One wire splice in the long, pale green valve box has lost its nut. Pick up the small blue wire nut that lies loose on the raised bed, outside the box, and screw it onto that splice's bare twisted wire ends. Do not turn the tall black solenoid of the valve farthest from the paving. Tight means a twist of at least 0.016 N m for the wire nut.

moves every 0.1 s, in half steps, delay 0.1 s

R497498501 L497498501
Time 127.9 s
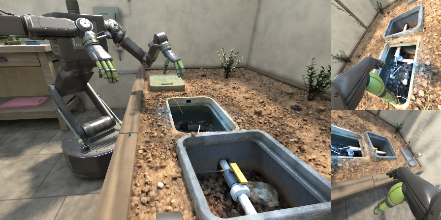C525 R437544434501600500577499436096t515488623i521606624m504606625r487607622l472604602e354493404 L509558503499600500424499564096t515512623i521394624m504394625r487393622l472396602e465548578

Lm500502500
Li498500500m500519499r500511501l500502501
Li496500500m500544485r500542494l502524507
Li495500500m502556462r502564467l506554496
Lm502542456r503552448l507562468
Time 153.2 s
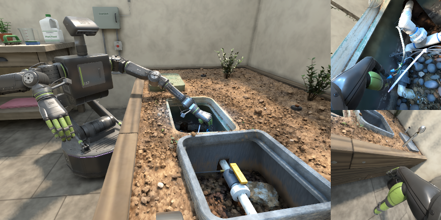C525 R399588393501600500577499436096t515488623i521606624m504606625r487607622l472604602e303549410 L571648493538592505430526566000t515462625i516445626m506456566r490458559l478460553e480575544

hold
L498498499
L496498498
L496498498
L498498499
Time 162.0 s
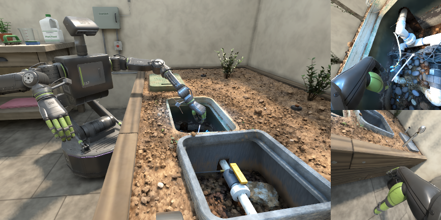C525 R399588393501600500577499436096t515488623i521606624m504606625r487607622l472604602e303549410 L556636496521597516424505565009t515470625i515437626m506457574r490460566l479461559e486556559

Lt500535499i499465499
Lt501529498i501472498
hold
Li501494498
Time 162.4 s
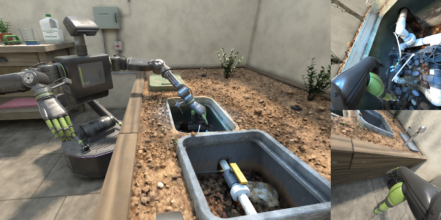C525 R399588393501600500577499436096t515488623i521606624m504606625r487607622l472604602e303549410 L556636496521597516424505565066t515508624i515398625m506457574r490460566l479461559e486556559

hold
Lt500501500
Li500497499
hold
L500500500502500501500
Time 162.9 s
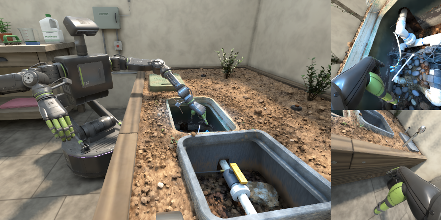C525 R399588393501600500577499436096t515488623i521606624m504606625r487607622l472604602e303549410 L556636496521597516424505565070t515512623i515398625m506457574r490460566l479461559e487557559

L503510499
L504524497
L505534503
L508536506
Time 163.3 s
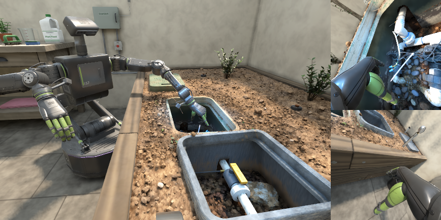C525 R399588393501600500577499436096t515488623i521606624m504606625r487607622l472604602e303549410 L557638496520596517424504565072t515512623i515396624m506457574r490460566l479461559e486559557

L507532508500500500500
L505526507
L504516505
L504512502
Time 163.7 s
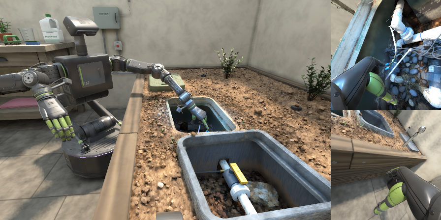C525 R399588393501600500577499436096t515488623i521606624m504606625r487607622l472604602e303549410 L558646497520597517424504565072t515512623i515396624m506457574r490460566l479461559e485564554

L502506501
L501504503
L501500503
hold
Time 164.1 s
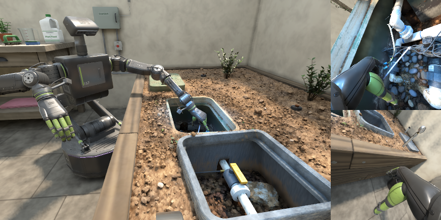C525 R399588393501600500577499436096t515488623i521606624m504606625r487607622l472604602e303549410 L559648497520596517424504565072t515512623i515396624m506457574r490460566l479461559e485566553

hold
hold
L498500504
L497504505
L497504505
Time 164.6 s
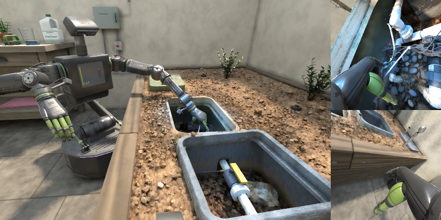C525 R399588393501600500577499436096t515488623i521606624m504606625r487607622l472604602e303549410 L559648498520597517424504565072t515512623i515396624m506457574r490460566l479461559e485566553

L497502505
L498500504
L499500502
hold
Li500499500
hold
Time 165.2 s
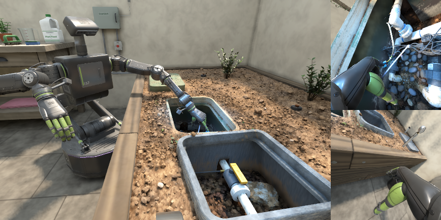C525 R399588393501600500577499436096t515488623i521606624m504606625r487607622l472604602e303549410 L558649498520596517424504565072t515512623i515394624m506457574r490460566l479461559e485566554

L498502504
L497502505e501494498
L497502505
L496500503
L495500504i500503501
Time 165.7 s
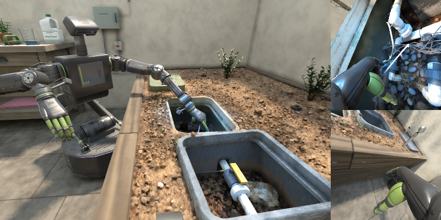C525 R399588393501600500577499436096t515488623i521606624m504606625r487607622l472604602e303548410 L558649499520596517424505565073t515512623i515392623m506456574r490460566l479461559e485565554

Lm500500501
hold
Li501506502
hold
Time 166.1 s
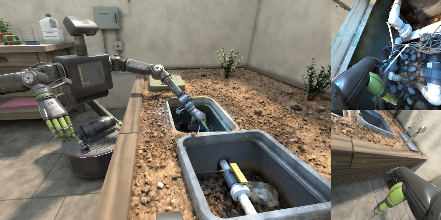C525 R399588393501600500577499436096t515488623i521606624m504606625r487607622l472604602e303548410 L558649499520596517424504565074t515512623i515391622m506457574r490460566l479461559e485565555

Li500507502m499500501
Li500507503
hold
Li500508503
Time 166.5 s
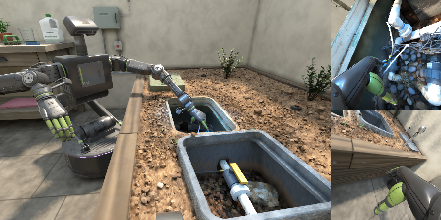C525 R399588393501600500577499436096t515488623i521606624m504606625r487607622l472604602e303548410 L558649499520596517424505565073t515512623i515392623m506457574r490460566l479461559e485565555

hold
hold
L495502504i501508502m501500500
L494502506
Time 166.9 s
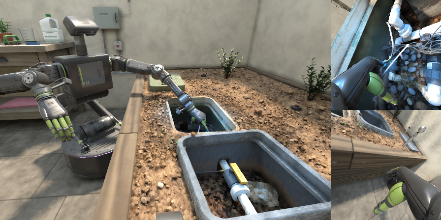C525 R399588393501600500577499436096t515488623i521606624m504606625r487607622l472604602e303548410 L558649499520596517424505565073t515512623i515393623m505457575r490460566l479461559e485565555

L494504506
L496504507i501508503
Li501509503
L497504505i501510503
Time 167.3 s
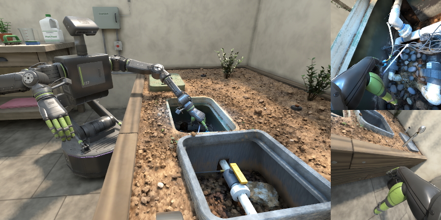C525 R399588393501600500577499436096t515488623i521606624m504606625r487607622l472604602e303548410 L557649499521596516424505565073t515512623i515393623m506457575r490460566l479461559e485565556

Li501511503
Li501510503
Li501510503
Li501509502
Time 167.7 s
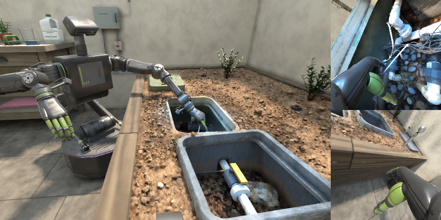C525 R399588393501600500577499436096t515488623i521606624m504606625r487607622l472604602e303548410 L557649499521596516424506565071t515512623i515397624m506457575r490460566l479461559e485565556

Li501509502
hold
hold
Li502510502
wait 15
L500500504
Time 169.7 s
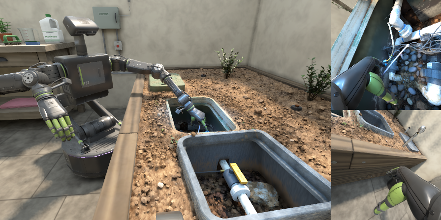C525 R399588393501600500577499436096t515488623i521606624m504606625r487607622l472604602e303548410 L558649499521596516424506565070t515512623i515399625m506457575r490460566l479461559e485565556

L501494503
L502490501
L502488501504502502500i500508502
L504490500509512500500i499501501
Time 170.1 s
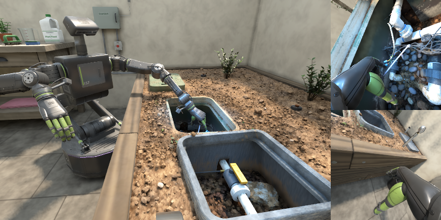C525 R399588393501600500577499436096t515488623i521606624m504606625r487607622l472604602e303548410 L558648499520596517424504565066t515512623i517406626m506457575r490460566l479461559e485564556

L510492498514522496500i499490498
L512496502516528495500i499488497
L515500506516526495500
L512504502511516497500
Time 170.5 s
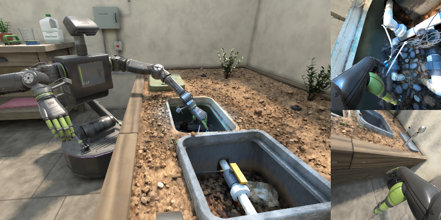C525 R399588393501600500577499436096t515488623i521606624m504606625r487607622l472604602e303548410 L560647500526594523436499576071t515512623i516397625m506457575r490460566l479461559e485565554

L509508500i500498499
L506508501
L506510501
L505510498
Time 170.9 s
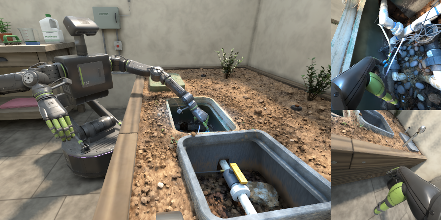C525 R399588393501600500577499436096t515488623i521606624m504606625r487607622l472604602e303548410 L562649500528593525439497579071t515512623i515396624m506457575r490460566l479461559e484568552

L505508498i500497499
L503506499
hold
L501500498
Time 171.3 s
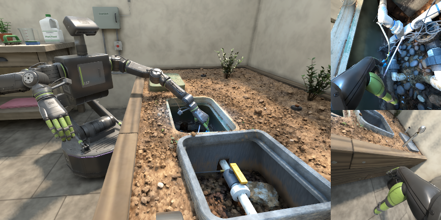C525 R399588393501600500577499436096t515488623i521606624m504606625r487607622l472604602e303548410 L563651500528593525439497579071t515512623i515396624m506457575r490460566l479461559e482571549

Li501496499
hold
Li501495498
L498498499i501496498
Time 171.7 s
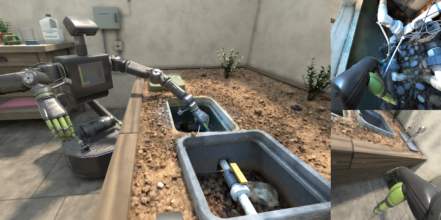C525 R399588393501600500577499436096t515488623i521606624m504606625r487607622l472604602e303548410 L563651500528593525439497579072t515512623i515396624m506457575r490460566l479461559e482572549

L496500503
L494500506
L493502510i501496498
L490504511
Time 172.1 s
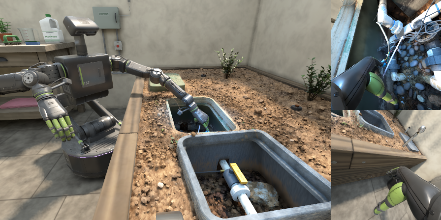C525 R399588393501600500577499436096t515488623i521606624m504606625r487607622l472604602e303548410 L563651500528593525439497579072t515512623i515394623m506457575r490460566l479461559e483571549

L491502509
L494502508
Li502501500
Li502502501
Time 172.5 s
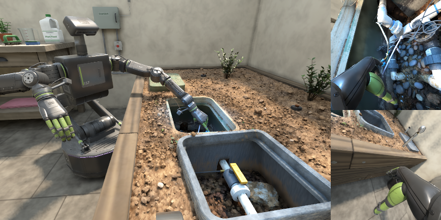C525 R399588393501600500577499436096t515488623i521606624m504606625r487607622l472604602e303548410 L562651501528593524439498579074t515512623i514391622m506457575r490460566l479461559e483570552

Li503503501
Li503504502
Li503505502
L494500506i502506502
L493498505
L493498505i502507503
L493496505i502508503
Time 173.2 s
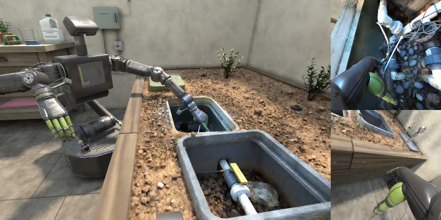C525 R399588393501600500577499436096t515488623i521606624m504606625r487607622l472604602e303548410 L562651501528593524439498579074t515512623i515391622m506457575r490460566l479461559e484569553

L492494507i502508503
L493496505i502509503
L494498506
Li501511504
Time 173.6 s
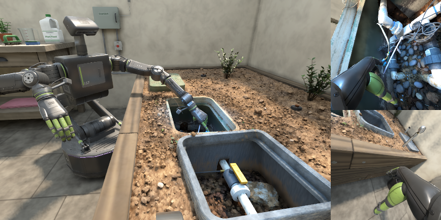C525 R399588393501600500577499436096t515488623i521606624m504606625r487607622l472604602e303548410 L561650501528593524439498579074t515512623i516391622m506457575r490460566l479461559e484567554

hold
Li501512504
L497502505
Li502512504
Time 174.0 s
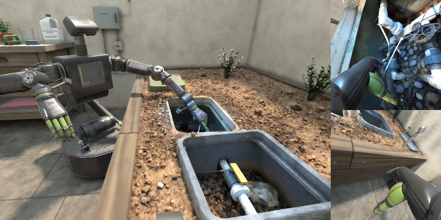C525 R399588393501600500577499436096t515488623i521606624m504606625r487607622l472604602e303548410 L561649501528593524439498579073t515512623i515392623m506457575r490460566l479461559e484567554

L495500504
L495498504
L494496506i502512504
hold
